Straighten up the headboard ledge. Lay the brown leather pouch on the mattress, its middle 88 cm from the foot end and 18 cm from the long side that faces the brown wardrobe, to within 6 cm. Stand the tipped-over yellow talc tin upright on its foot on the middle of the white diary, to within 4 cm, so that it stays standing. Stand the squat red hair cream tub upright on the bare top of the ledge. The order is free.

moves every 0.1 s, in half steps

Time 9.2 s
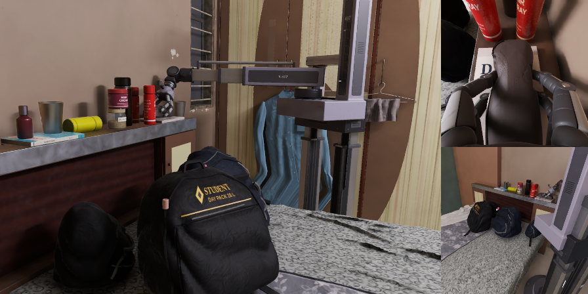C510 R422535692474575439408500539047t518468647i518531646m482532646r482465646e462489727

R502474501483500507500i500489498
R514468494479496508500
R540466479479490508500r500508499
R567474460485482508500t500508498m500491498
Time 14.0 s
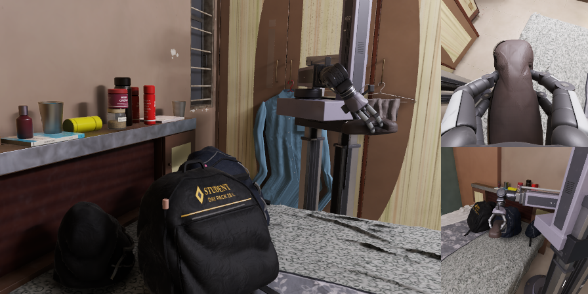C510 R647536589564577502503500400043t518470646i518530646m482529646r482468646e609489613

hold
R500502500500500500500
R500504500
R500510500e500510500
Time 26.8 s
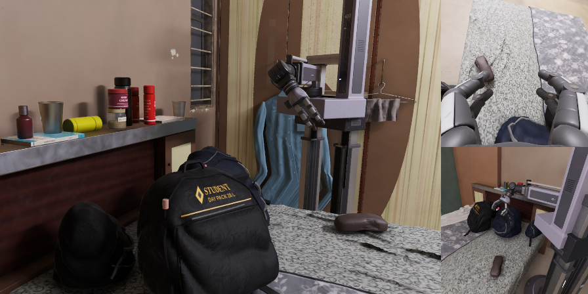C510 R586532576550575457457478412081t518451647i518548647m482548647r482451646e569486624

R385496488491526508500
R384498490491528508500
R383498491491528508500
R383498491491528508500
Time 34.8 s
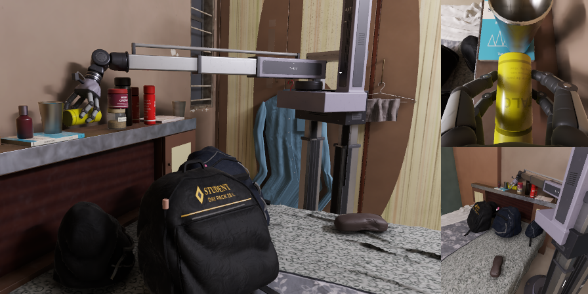C510 R371531571480584450407500537050t518467646i518534646m482529646r482469646e406479613

R534504483510500514500
R563504473518498522500
R581504475523496528500
R592500480527496529500
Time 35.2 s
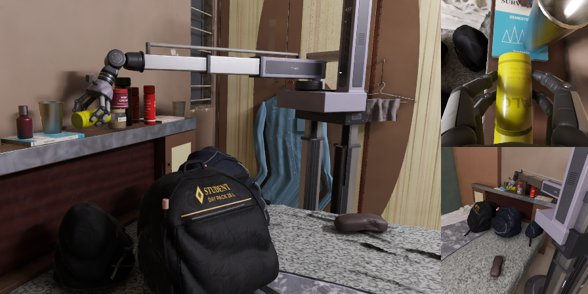C510 R381532567469586459408483534050t518467646i518534646m482529646r482469646e422479604

R595498489527496529500
R591496505527494527500
R588494521528494525500
R582492540530492524500
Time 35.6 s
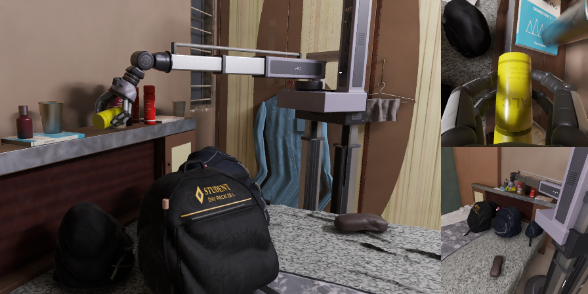C510 R402531568452584476413457524050t518467646i518533646m482529646r482469646e449479598

R579490556533492523500
R572490572536492519500
R565488581535494517500
R558488591536494513500
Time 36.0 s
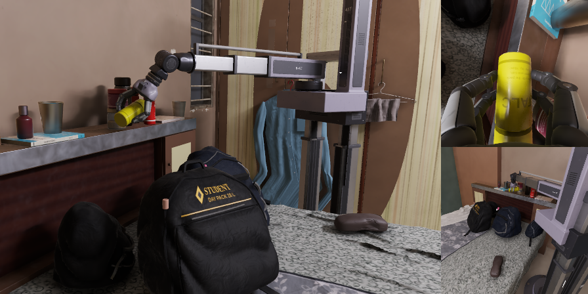C510 R414529581442581491418443509050t518467646i518533646m482529646r482469646e470479602

R556488597536494511500
R552488597537492509500
R549488599538494507500
R546488602538494505500
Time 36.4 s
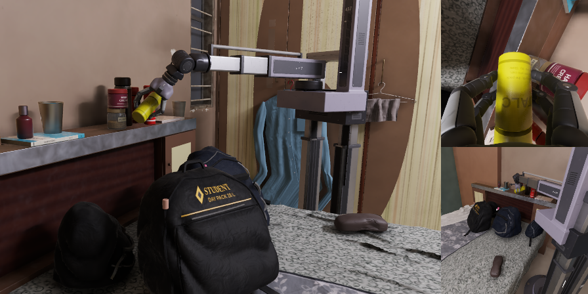C510 R426525605436576511423438487050t518467646i518533646m482529646r482469646e484478612

R544488603537494503500
R542488603535494500500
R541486607536494498500
R538484608537494497500
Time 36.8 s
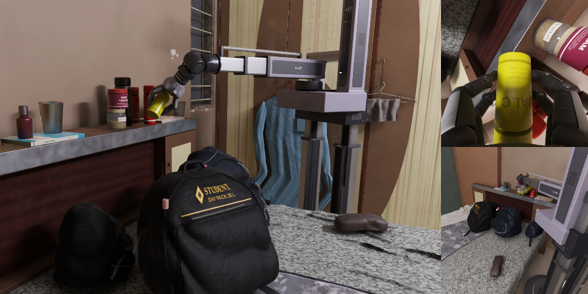C510 R435523627435572526424444468050t518467646i518533646m482529646r482469646e494479624

R534484607537496495500
R528486607536496492500
R521484609536496492500
R512484612535496490500
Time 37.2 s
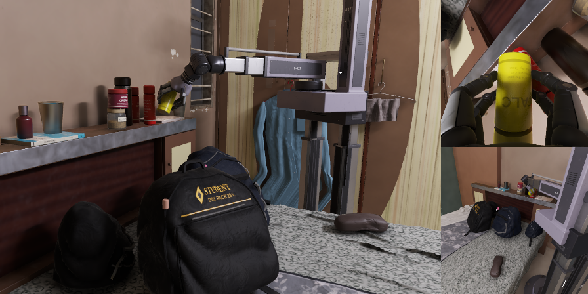C510 R440520646437567540423456454050t518467646i518533646m482529646r482469646e499479636

R501482611535496488500
R484484608533496487500
R469482608533496487500
R458482602531496487500
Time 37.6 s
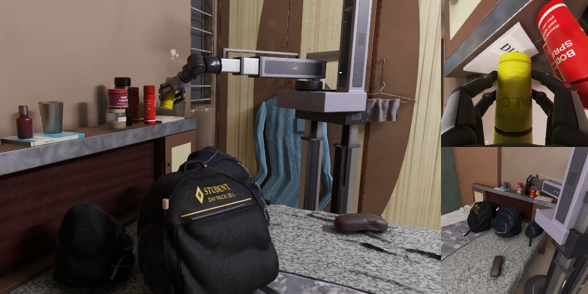C510 R437516672442561555422478442050t518467646i518533646m482529646r482470646e496479649

R452482596532496485500
R451482585527498485500
R455484572522498488500
R465486552517498493500
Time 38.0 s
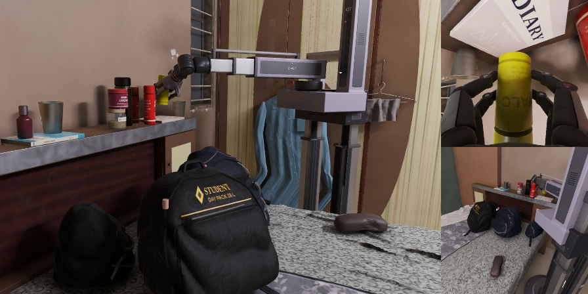C510 R428513689447556564422496438050t518467646i518533646m482529646r482470646e485479659

R476490537512498495500
R487494521507500498500
R496498507502500499500
hold
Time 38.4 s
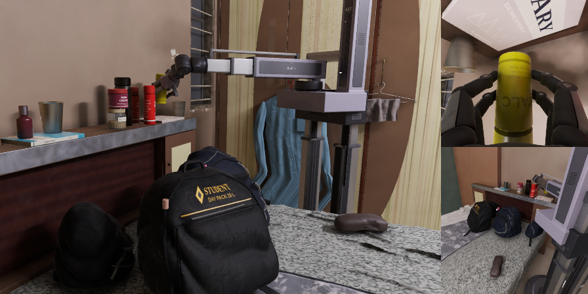C510 R425512693447554566422500437050t518467646i518533646m482529646r482470646e481479662

hold
R503508497495500496500
R504518493492500493500
R505528491486500490500
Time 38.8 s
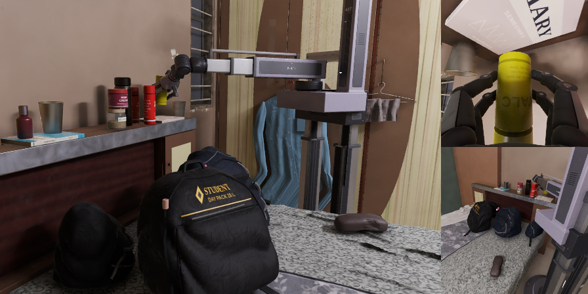C510 R426514692449558564422500437050t518467646i518533646m482529646r482470646e481479662

R505530491485500489500
R504526493486500490500
R504518495490500493500
R503512497
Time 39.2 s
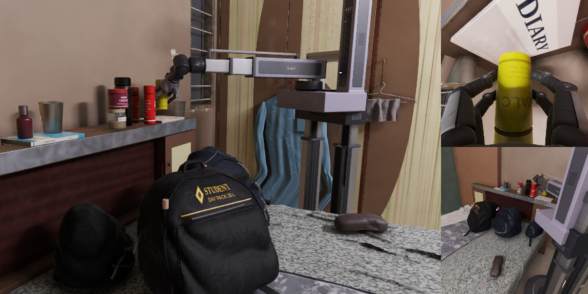C510 R427519691453566558422500438050t518467646i518533646m482529646r482470646e479479663

R502504499499500498500
hold
hold
R500500500
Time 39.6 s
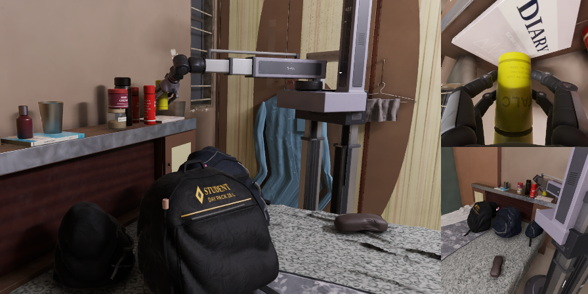C510 R427520691453566558422500438050t518467646i518533646m482529646r482470646e479479663

R500510500e500510500
R500526500e500528500
R500542500e500540500
R500546500e500546500
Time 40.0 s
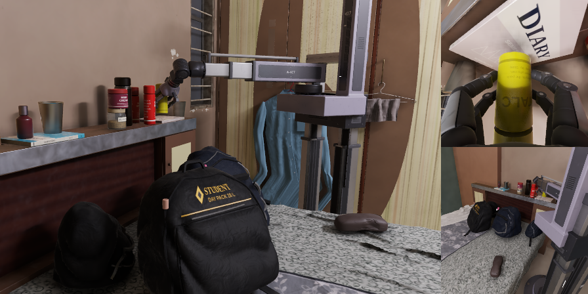C510 R427525691453566558422500438050t518467646i518533646m482529646r482470646e479483663

R500542500e500542500
R500524500e500526500
hold
hold
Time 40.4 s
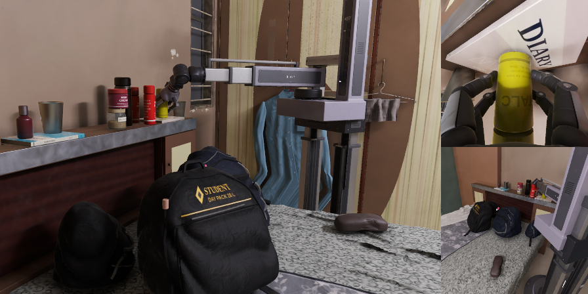C510 R427530691453566559422500438050t519467646i518533646m482528646r482471646e479489663

hold
hold
hold
R500502500
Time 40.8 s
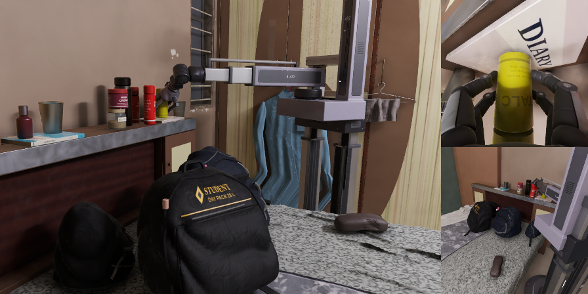C510 R427530691453566558422500438050t519467646i518533646m482528646r482471646e479489663

R500504500
R500506500
R500498500e500500500
Ri500474493m500480494r500518495
